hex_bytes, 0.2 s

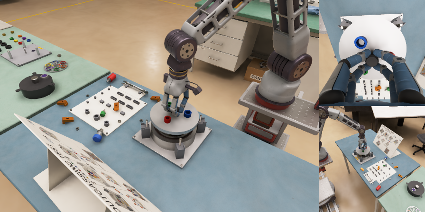R 70 525 608, 1 100 1, -60 1 -80, 4, tips 19 -9 146, 18 11 146, -18 9 145, -18 -8 146. Base. Camera 665, 2 64 77, 100 -2 0

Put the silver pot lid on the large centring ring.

7FC7FF8C380682781CFFF800800800800800800800800800800800800800800800
